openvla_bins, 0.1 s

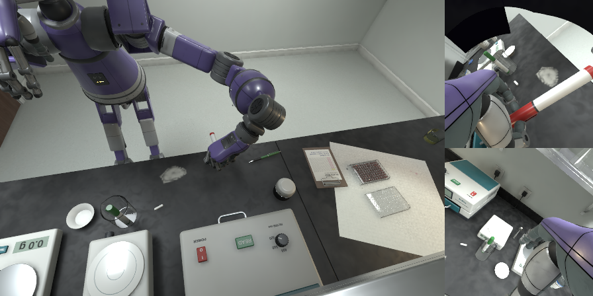R -369 -153 408, -6 57 82, 22 81 -54, 96, tips 15 -12 123, 21 106 124, 4 106 125, -13 107 122. L -5 54 616, -4 65 76, 95 -22 24, 4, tips 18 -33 107, 19 -57 107, 7 -45 63, -10 -43 56. Camera 654, 5 -57 -82

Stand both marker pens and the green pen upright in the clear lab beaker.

128 128 128 128 128 128 255 128 128 128 128 128 128 128 128 128 128 128 128 114 125 112 118 134 135 0 128 128 128 128 128 128 128 128 128 128 128 128
